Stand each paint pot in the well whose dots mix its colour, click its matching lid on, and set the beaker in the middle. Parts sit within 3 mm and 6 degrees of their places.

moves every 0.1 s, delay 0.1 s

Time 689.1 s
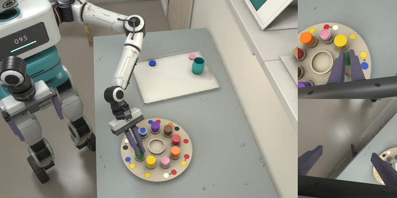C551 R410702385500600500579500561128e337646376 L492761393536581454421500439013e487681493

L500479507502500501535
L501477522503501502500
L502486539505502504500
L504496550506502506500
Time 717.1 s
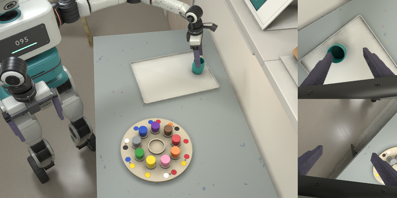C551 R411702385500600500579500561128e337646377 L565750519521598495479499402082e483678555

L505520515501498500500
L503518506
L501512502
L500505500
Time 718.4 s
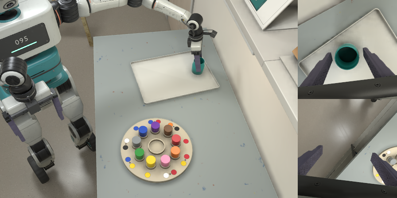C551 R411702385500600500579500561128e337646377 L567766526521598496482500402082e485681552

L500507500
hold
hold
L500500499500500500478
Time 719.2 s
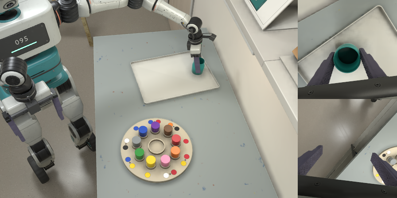C551 R411702385500600500579500561128e337646377 L567770526521598497482500402063e485682551

hold
L500500500500500500495
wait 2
L500493500
L500486499
L498478495
L494474489
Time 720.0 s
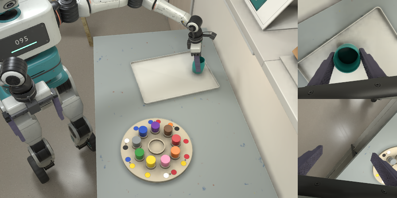C551 R411702385500600500579500561128e337646377 L567766525521598496482500402063e484680552

L488479475
L482487461
L479492454
L477494451
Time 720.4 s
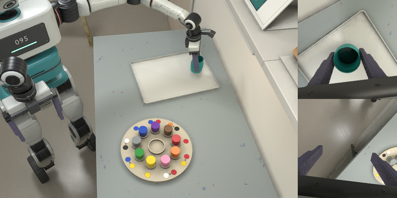C551 R411702385500600500579500561128e337646377 L562758515521598497482500402063e484679554

Re500500501 L477495450e506496487
L477496450e508495483
L477495450e508497480
L477496450e509498477
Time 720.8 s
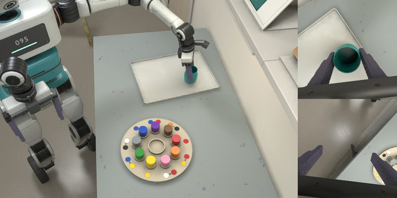C551 R411702385500600500579500561128e337646377 L552756493521598497482501402063e486677549

L477495451e509497474
L477495450
L477496450
L477496450
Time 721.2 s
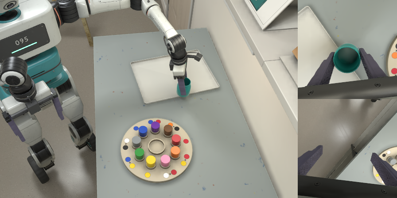C551 R411702385500600500579500561128e337646377 L540753469521598497482501402063e490676534

L477495451
L477495451
L477495450
L477495450e499495458
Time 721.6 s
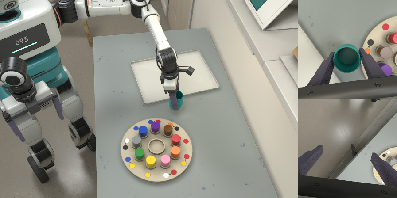C551 R411702385500600500579500561128e337646377 L530752450521598497482501402063e492676522

L477495450e496493458
L477495450499501500500
L477495451
L478496452
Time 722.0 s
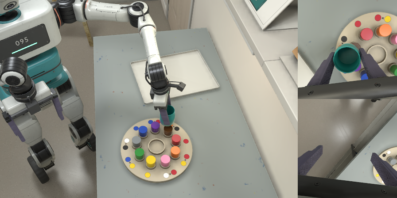C551 R411702385500600500579500561128e337646377 L520750428521598497482500402063e490674503

L480503456
L483512463
L490520478
L497523492
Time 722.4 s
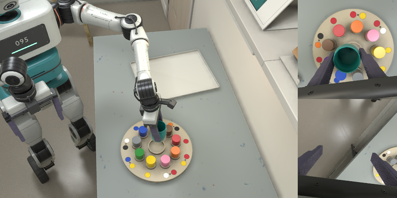C551 R411702385500600500579500561128e337646377 L510751409520598497481500402063e483676485

L500520499
L500512500
L500505500
L500501500
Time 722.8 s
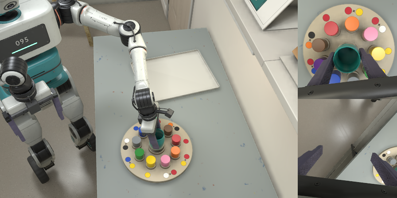C551 R411702385500600500579500561128e337646377 L509759407520598496481500402063e482680482

hold
L500500500
hold
L500503500
L500506500
L500508501
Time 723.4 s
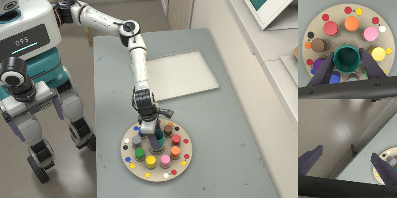C551 R411702385500600500579500561128e337646377 L509760407520598496481500402063e482680482

L500509501
L500510500
L500509499
L500507500
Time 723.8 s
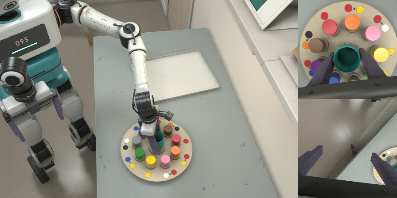C551 R411702385500600500579500561128e337646377 L509765407520598496481500402063e481683481

L500505501501499500510
L500503500501499500509
L500501500500500500500
hold
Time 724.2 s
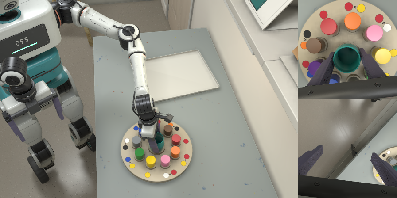C551 R411702385500600500579500561128e337646377 L509766407521598497482501402063e481683481

hold
hold
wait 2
L500494500
L500487500
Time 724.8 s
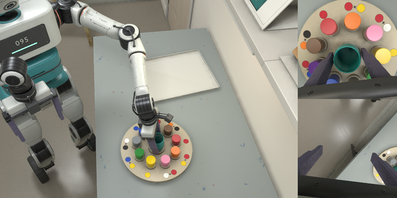C551 R411702385500600500579500561128e337646377 L509766407521598497482500402072e481683481

L500479500
L500472500
L500465500
L498461502500500500538
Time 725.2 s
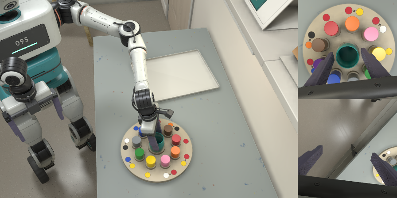C551 R411702385500600500579500561128e337646377 L509758407521598497482500402072e482679482

L490460510
L483462519
L478467525
L476473528
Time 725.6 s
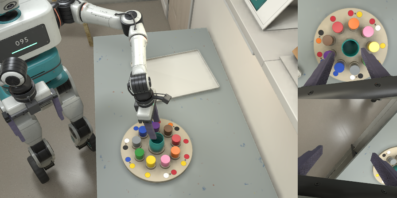C551 R411702385500600500579500561128e337646377 L506740411521598496482500402080e485671489

L479480525
L483484519e503488516
L488489513
L493494508
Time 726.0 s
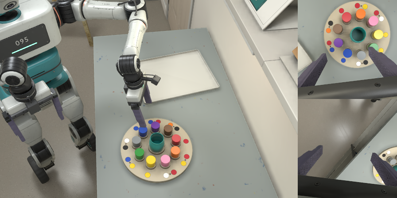C551 R411702385500600500579500561128e337646377 L496730422521598496482500402110e488664501

hold
hold
L500500500
hold
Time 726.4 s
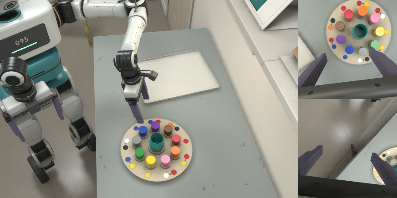C551 R411702385500600500579500561128e337646377 L495729424521598496482500402110e488664501

hold
hold
hold
hold
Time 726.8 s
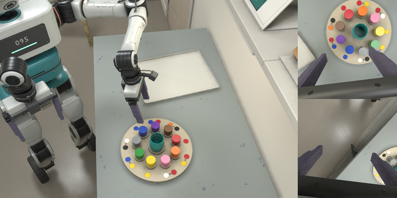C551 R411702385500600500579500561128e337646377 L495729424521598496482500402110e488664501

hold
hold
hold
hold
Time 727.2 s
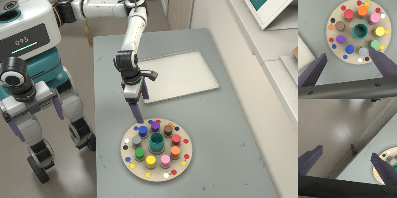C551 R411702385500600500579500561128e337646377 L495729424521598496482500402110e488664501

done
